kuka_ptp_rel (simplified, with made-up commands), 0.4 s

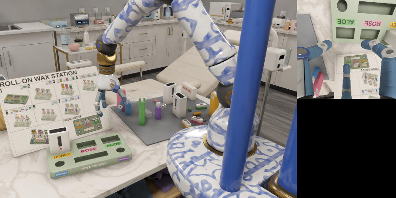R joints -30 31 -10 102 8 47 -35, 494 180 171, 1 2 -100, 64 77 2, 68, tips 0 -42 147, 36 21 147, -36 21 147. Torso joints 583. Base. Camera -356 624 622, 73 -55 -39, -60 -80 1

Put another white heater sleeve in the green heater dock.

PTP_REL {A1 6.90, A2 -4.58, A3 -4.00, A4 8.97, A5 1.77, A6 -3.88, A7 1.39}
GRIP(68.6)
